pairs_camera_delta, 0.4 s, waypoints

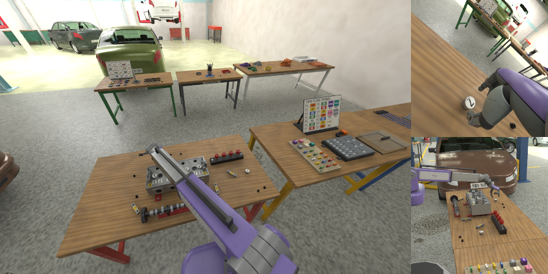R -386 156 1091, -1 75 66, -25 -64 72, 29, tips 15 14 122, 15 81 123, 6 36 87, -8 31 78, -18 32 71. Base. Camera 905, 0 -75 -67

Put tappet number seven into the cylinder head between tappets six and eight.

position x=+0 y=+13 z=+13 rotation rx=+0.5 ry=+0.4 rz=+0.3 grip=-9 thumb thumb_x=+0 thumb_y=+8 thumb_z=+0 index index_x=+0 index_y=-7 index_z=+0 middle middle_x=+0 middle_y=+0 middle_z=+0 ring ring_x=+0 ring_y=-1 ring_z=-1 little little_x=+1 little_y=+0 little_z=+0 | base forward=+0 left=+0 turn_left=+0.0
